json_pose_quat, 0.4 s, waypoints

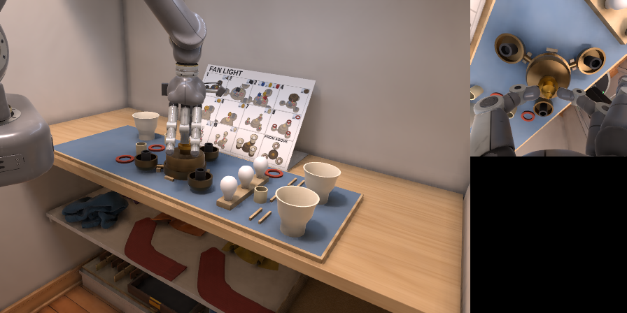R 528 153 114, 0 0 -100, -55 -83 0, 28, tips 0 -27 158, 30 125 157, 0 25 160, -30 125 157. Base. Camera 77 -646 440, 57 73 -38, 80 -60 6
{"arm": {"position": [0.528, 0.153, 0.114], "rotation": [0.000, -0.957, 0.289, 0.000], "gripper": 0.028, "thumb": [0.000, -0.027, 0.158], "index": [0.030, 0.125, 0.157], "middle": [0.000, 0.025, 0.160], "ring": [-0.030, 0.125, 0.157]}, "base": [0.000, 0.000, 0.000]}

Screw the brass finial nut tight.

{"arm": {"position": [0.527, 0.155, 0.113], "rotation": [-0.001, -0.991, -0.133, 0.000], "index": [0.030, 0.124, 0.157]}}
